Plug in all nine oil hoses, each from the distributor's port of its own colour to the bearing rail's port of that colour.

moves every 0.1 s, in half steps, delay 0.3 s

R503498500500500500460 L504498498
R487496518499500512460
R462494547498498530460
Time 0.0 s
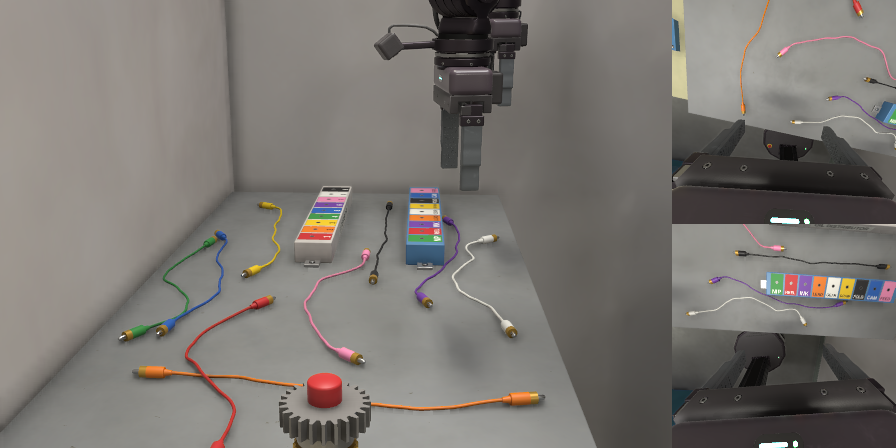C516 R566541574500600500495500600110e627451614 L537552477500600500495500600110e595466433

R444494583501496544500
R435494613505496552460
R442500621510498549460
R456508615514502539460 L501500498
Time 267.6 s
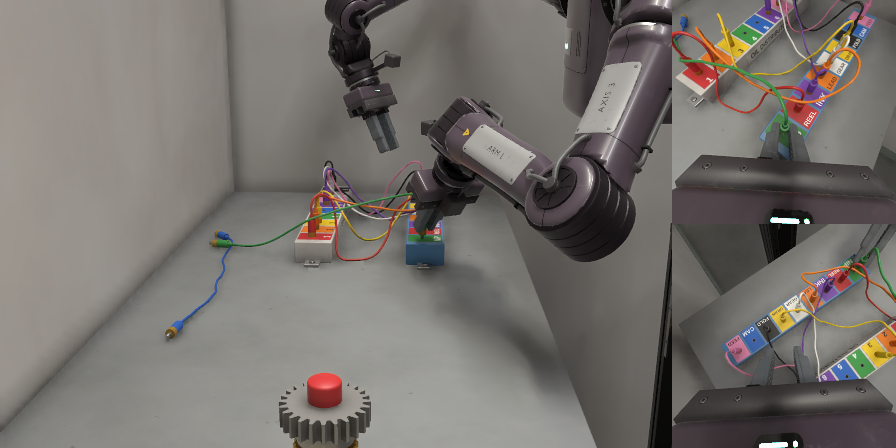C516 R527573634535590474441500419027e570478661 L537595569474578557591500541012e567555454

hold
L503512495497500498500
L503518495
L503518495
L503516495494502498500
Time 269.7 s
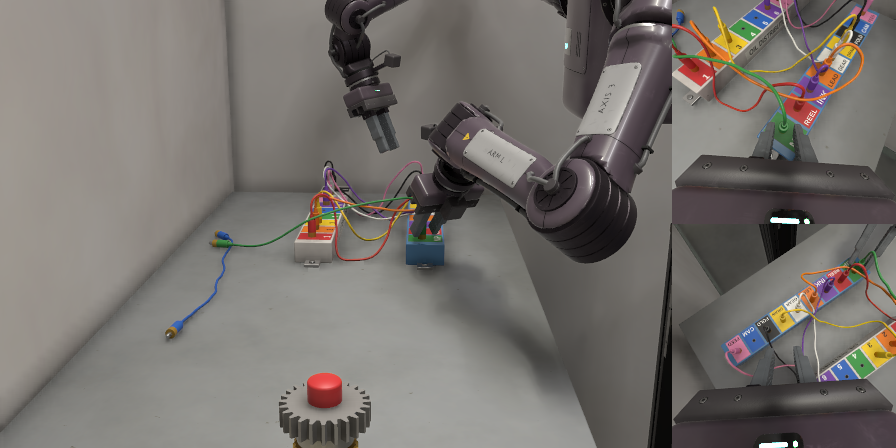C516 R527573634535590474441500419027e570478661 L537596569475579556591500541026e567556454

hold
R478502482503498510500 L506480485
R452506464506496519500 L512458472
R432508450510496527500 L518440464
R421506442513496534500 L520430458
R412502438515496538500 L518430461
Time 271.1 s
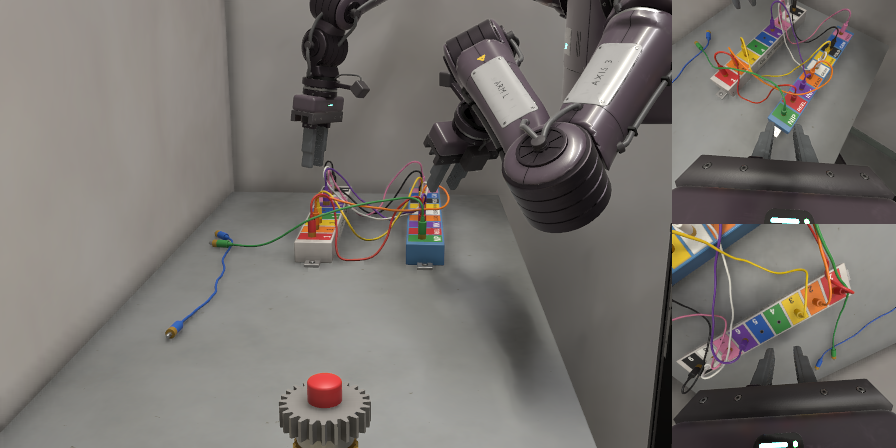C516 R486576607484599498452490413027e555478647 L542573556475579556591500541026e558545448

R438538459522496538500e459550440
R453554470522496538500e465552441
R463564476524496536500e473566447
R473568483523496533500e480576452
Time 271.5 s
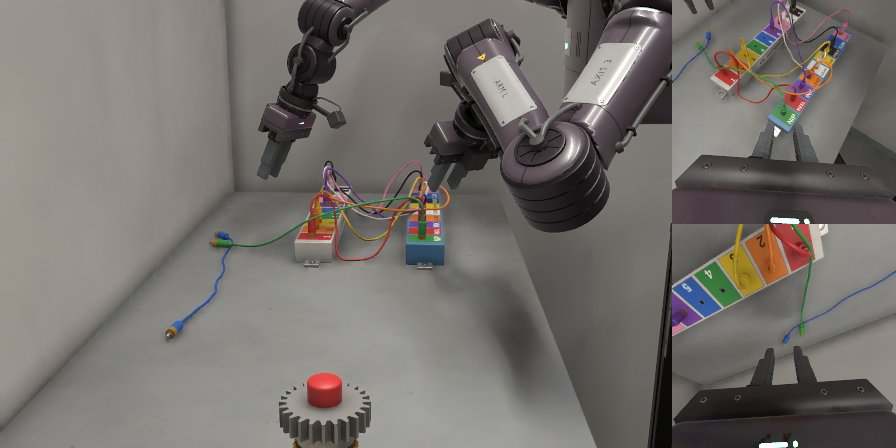C516 R465579593455588512459492409027e543484630 L542573556475579556591500541026e558545448

R478564487521496529500e487578456
R484548491516498523500e495572472
R491534496511498515500e497548476
R496518499508498510500e498526482
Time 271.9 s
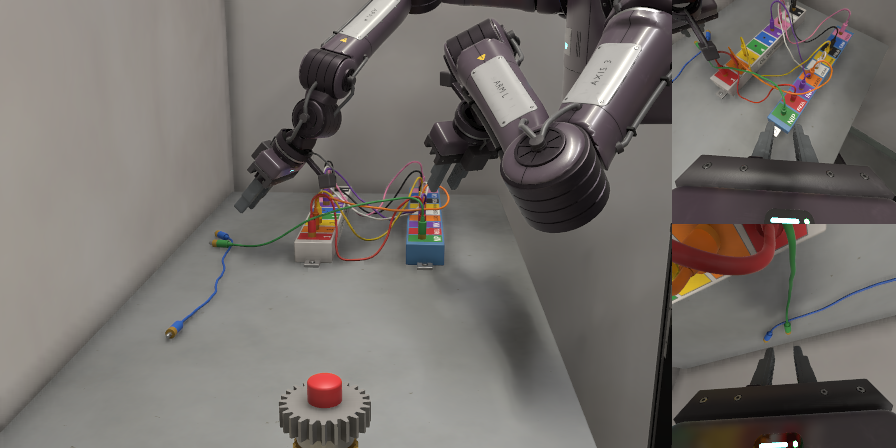C516 R457593587434571524463497407027e538499619 L542573556475579556591500541026e558545448

R500504500
hold
R503500502
hold
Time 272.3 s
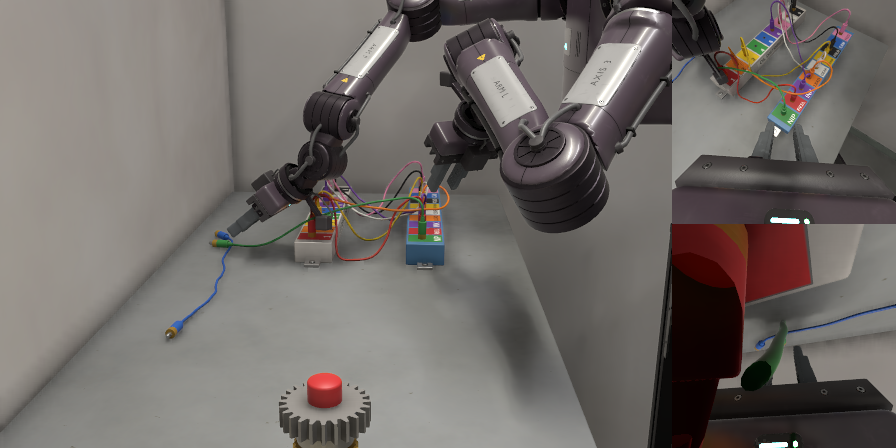C516 R454599586427562528464500407027e538505616 L542573556475579556591500541026e558545448

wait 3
R502498501
R502498504 L500498503
hold
hold
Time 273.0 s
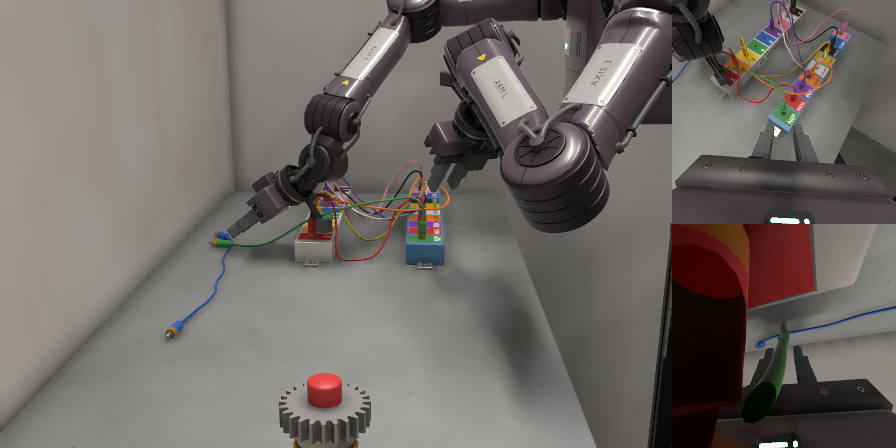C516 R454600586426562528464500407027e538505616 L542573556475579556591500541026e558545448

hold
R485506504500502500500
R470514508
R467520509e502534487
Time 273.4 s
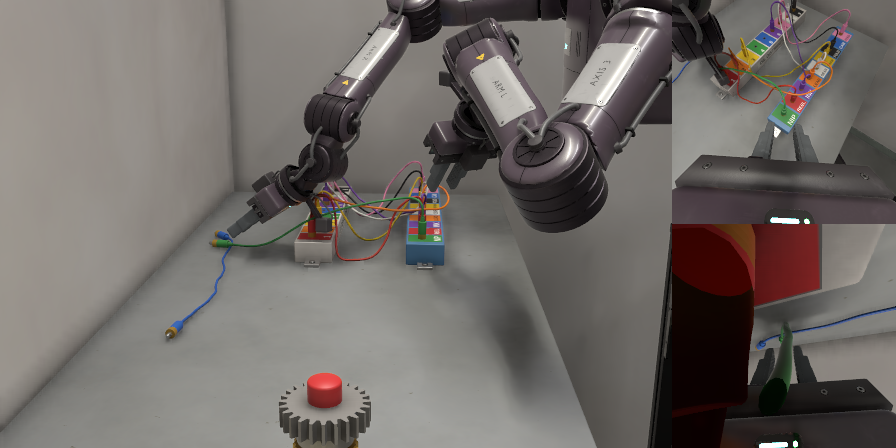C516 R454600587426562528465500407027e538505617 L542573557475579556591500541026e558545449

R471520509e504536488
R484520509
R493514503 L504500501
R499510502
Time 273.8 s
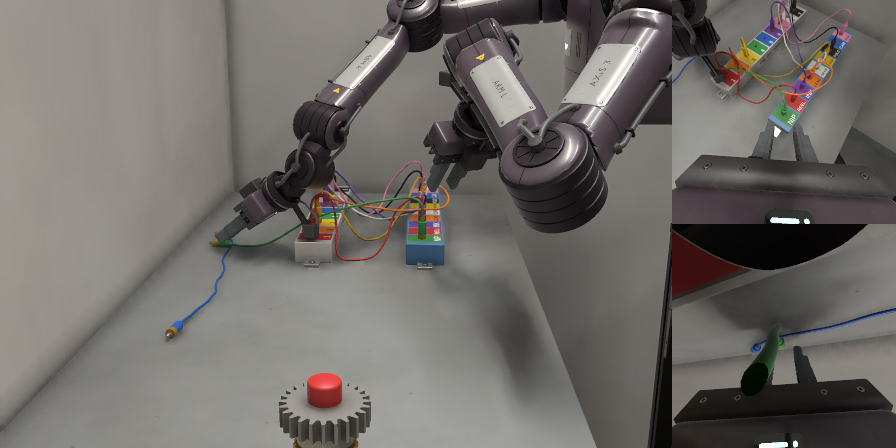C516 R448603588427562529464500407027e538509614 L542573556475579556591500541026e558545449

R500506503
hold
hold
R502502501500502500500
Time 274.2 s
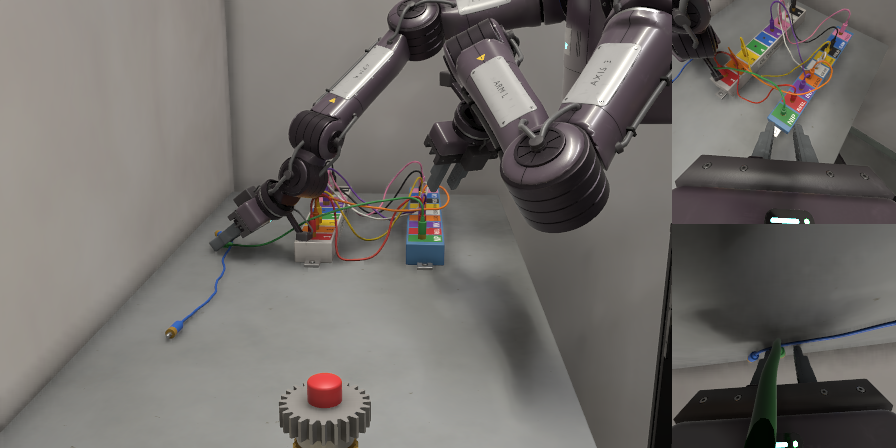C516 R446606589427562529464500407027e538513612 L542573556475579556591500541026e558545448

hold
hold
hold
R502502501500500500473
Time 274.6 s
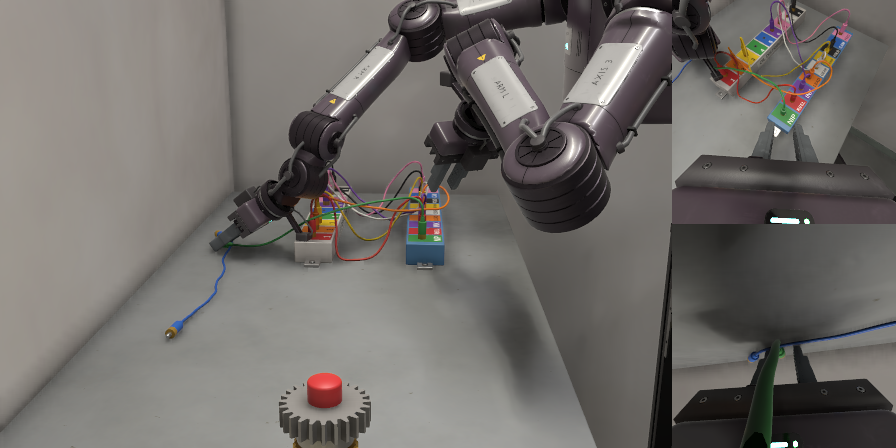C516 R446606589427561529463500407027e538514612 L542573556475579556591500541026e558545448

hold
hold
hold
hold
hold
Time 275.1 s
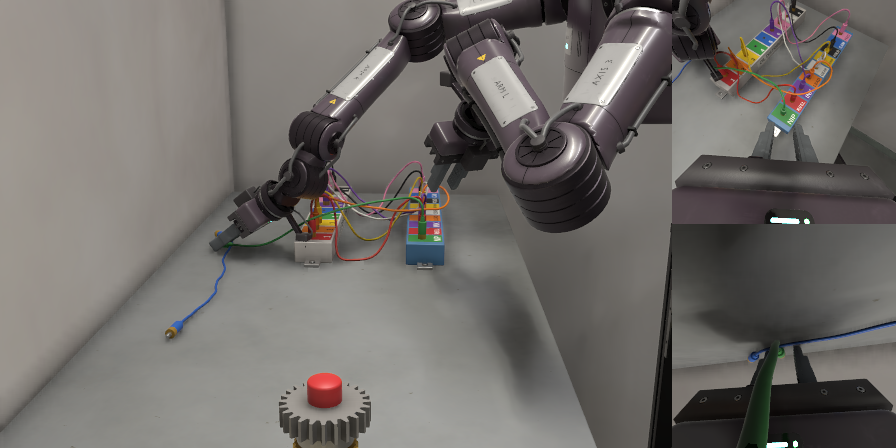C516 R446606589427561529463500407026e538514612 L542573556475579556591500541026e558545448

hold
hold
R511474498498502496500
R522446496496504492500
R533422494493510485500
